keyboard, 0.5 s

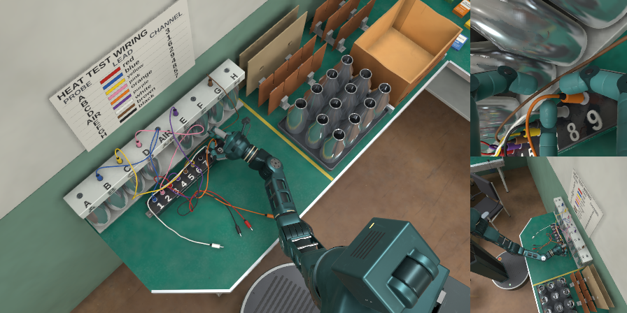R -70 1414 667, -73 46 50, 38 89 -26, 25, tips 0 -21 136, 18 10 137, -18 10 137. Base. Camera 1505, 1 92 39, 100 -1 0

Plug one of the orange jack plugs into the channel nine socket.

> x9 index -3 -2 -1 middle 6 -3 -1
